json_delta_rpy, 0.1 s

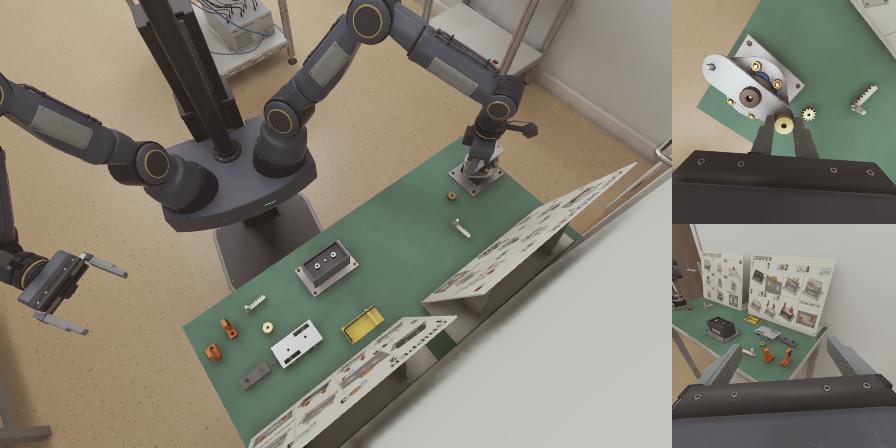R 406 -312 213, 68 71 -20, 73 -67 11, 110. L 385 576 100, 0 0 -100, 74 -67 0, 23. Base. Camera 777 53 890, -43 15 -89, 41 91 -4

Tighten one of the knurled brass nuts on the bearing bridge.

{"left": {"position": {"x": -0.1, "y": 0.1, "z": 0.9}, "grip": 0.00}}
